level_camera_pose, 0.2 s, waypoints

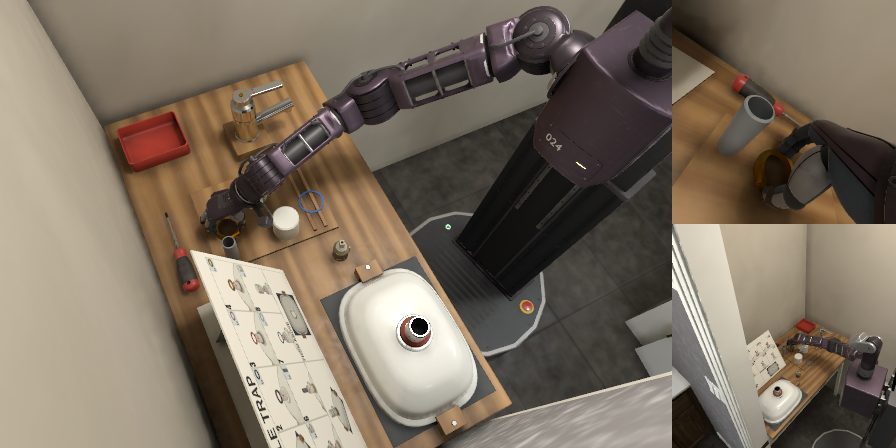R -182 996 477, 0 100 0, -99 0 -14, 43, tips 13 11 104, 20 67 105, 6 66 105, -8 34 53, -17 33 48. Camera 1021, 5 90 44, 100 -6 0
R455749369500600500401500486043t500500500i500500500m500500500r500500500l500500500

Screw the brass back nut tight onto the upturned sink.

R454747369500600500401500486028t501523495i499488498m500487496r500500498l500500498
